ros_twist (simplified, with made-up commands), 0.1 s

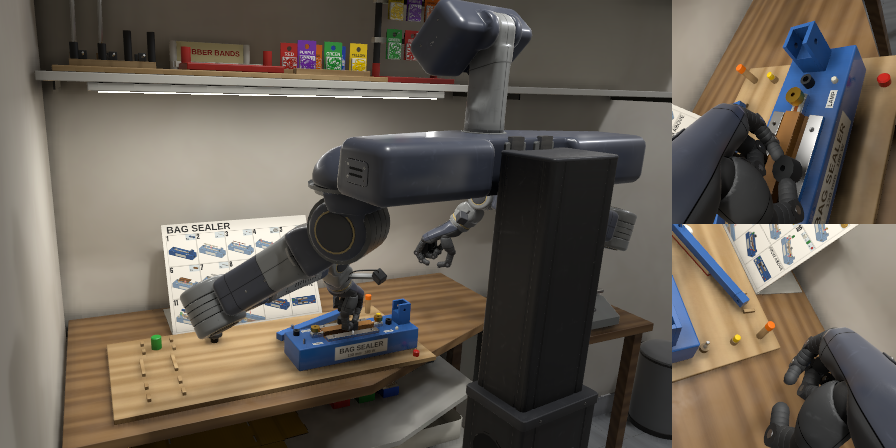R 485 -317 179, 1 0 -100, 85 53 1, 10, tips 17 30 107, 18 65 108, 7 44 74, -10 40 66, -22 39 60. L 422 -20 91, 0 0 -100, -64 77 0, 10, tips 17 -30 106, 18 -63 108, 6 -45 62, -10 -43 56, -22 -42 50. Base. Camera -609 642 657, 83 -49 -25, -50 -86 3

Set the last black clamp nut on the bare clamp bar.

right_twist: {linear: {x: 0.000, y: 0.000, z: 0.000}, angular: {x: 0.00, y: 0.00, z: 0.00}}
right_gripper: {position: 0.010}
right_thumb: {thumb_x: 0.000, thumb_y: 0.000, thumb_z: 0.000}
right_index: {index_x: 0.000, index_y: 0.000, index_z: 0.000}
right_middle: {middle_x: 0.000, middle_y: 0.000, middle_z: 0.000}
right_ring: {ring_x: 0.000, ring_y: 0.000, ring_z: 0.000}
right_little: {little_x: 0.000, little_y: 0.000, little_z: 0.000}
left_twist: {linear: {x: -0.002, y: 0.001, z: -0.012}, angular: {x: 0.00, y: 0.00, z: 0.00}}
left_gripper: {position: 0.000}
left_thumb: {thumb_x: 0.000, thumb_y: 0.000, thumb_z: 0.000}
left_index: {index_x: 0.000, index_y: 0.000, index_z: 0.000}
left_middle: {middle_x: 0.000, middle_y: 0.000, middle_z: 0.000}
left_ring: {ring_x: 0.000, ring_y: 0.000, ring_z: 0.000}
left_little: {little_x: 0.000, little_y: 0.000, little_z: 0.000}
cmd_vel: {linear: {x: 0.000, y: 0.000}, angular: {z: 0.00}}
